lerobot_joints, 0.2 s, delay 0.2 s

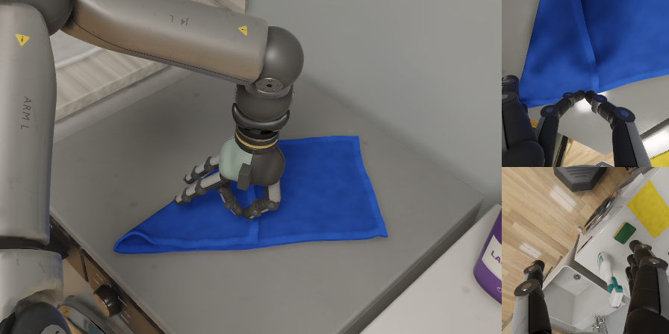R joints 145 -13 -134 60 -77 73 58, 551 21 1183, 0 0 -100, 0 100 0, 126, tips 0 -75 145, 23 74 147, 0 74 147, -23 74 147. L joints 18 121 -44 104 -65 22 -103, 273 653 911, -7 2 -100, 96 -26 -7, 0, tips 0 8 145, 23 -97 134, 0 -7 147, -23 -96 134. Torso joints 655. Camera 258 -8 1656, 2 71 -70, 100 2 5
{"right_j1.pos": 144.5, "right_j2.pos": -12.7, "right_j3.pos": -134.4, "right_j4.pos": 60.1, "right_j5.pos": -76.9, "right_j6.pos": 72.7, "right_j7.pos": 58.1, "right_grip.pos": 100, "right_thumb_x.pos": 0.0, "right_thumb_y.pos": -75.3, "right_thumb_z.pos": 145.1, "right_index_x.pos": 23.0, "right_index_y.pos": 73.6, "right_index_z.pos": 146.7, "right_middle_x.pos": 0.0, "right_middle_y.pos": 73.6, "right_middle_z.pos": 146.7, "right_ring_x.pos": -23.0, "right_ring_y.pos": 73.6, "right_ring_z.pos": 146.7, "left_j1.pos": 17.5, "left_j2.pos": 121.4, "left_j3.pos": -43.8, "left_j4.pos": 103.7, "left_j5.pos": -64.5, "left_j6.pos": 22.4, "left_j7.pos": -103.2, "left_grip.pos": 0, "left_thumb_x.pos": 0.0, "left_thumb_y.pos": 8.3, "left_thumb_z.pos": 144.9, "left_index_x.pos": 23.0, "left_index_y.pos": -96.9, "left_index_z.pos": 133.6, "left_middle_x.pos": 0.0, "left_middle_y.pos": -7.4, "left_middle_z.pos": 147.3, "left_ring_x.pos": -23.0, "left_ring_y.pos": -96.4, "left_ring_z.pos": 134.4, "t1.pos": 655.0}

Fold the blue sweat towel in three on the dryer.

{"right_j1.pos": 144.6, "right_j2.pos": -12.7, "right_j3.pos": -134.3, "right_j4.pos": 60.2, "right_j5.pos": -77.0, "right_j6.pos": 72.6, "right_j7.pos": 58.1, "right_grip.pos": 100, "right_thumb_x.pos": 0.0, "right_thumb_y.pos": -75.3, "right_thumb_z.pos": 145.1, "right_index_x.pos": 23.0, "right_index_y.pos": 73.6, "right_index_z.pos": 146.8, "right_middle_x.pos": 0.0, "right_middle_y.pos": 73.6, "right_middle_z.pos": 146.8, "right_ring_x.pos": -23.0, "right_ring_y.pos": 73.6, "right_ring_z.pos": 146.8, "left_j1.pos": 10.5, "left_j2.pos": 116.7, "left_j3.pos": -37.5, "left_j4.pos": 98.3, "left_j5.pos": -68.8, "left_j6.pos": 21.4, "left_j7.pos": -97.5, "left_grip.pos": 37, "left_thumb_x.pos": 0.0, "left_thumb_y.pos": 33.4, "left_thumb_z.pos": 145.1, "left_index_x.pos": 23.0, "left_index_y.pos": -102.9, "left_index_z.pos": 128.6, "left_middle_x.pos": 0.0, "left_middle_y.pos": -31.4, "left_middle_z.pos": 147.2, "left_ring_x.pos": -23.0, "left_ring_y.pos": -102.4, "left_ring_z.pos": 129.4, "t1.pos": 655.0}
